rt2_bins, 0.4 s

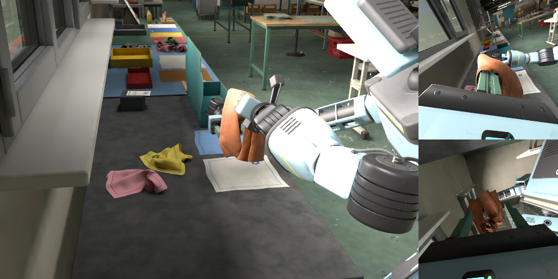R 552 -164 217, -32 95 -4, -95 -32 1, 70. L 533 -24 366, 33 -94 -9, -82 -24 -51, 2. Base. Camera 553 1015 710, 6 -92 -40, -100 -7 2

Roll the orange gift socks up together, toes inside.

0 117 138 129 130 129 108 108 128 128 128 128 128 128 255 128 128 128
